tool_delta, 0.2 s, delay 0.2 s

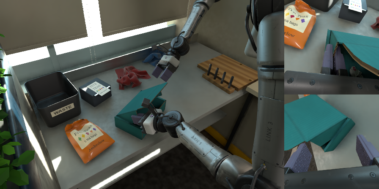R 88 531 786, -56 65 -52, -32 41 85, 94. L -19 580 551, -80 36 49, 52 0 85, 2. Camera 683, 0 64 77, 100 -1 0

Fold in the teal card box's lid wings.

R547514531546473492500 L500500500500500500498
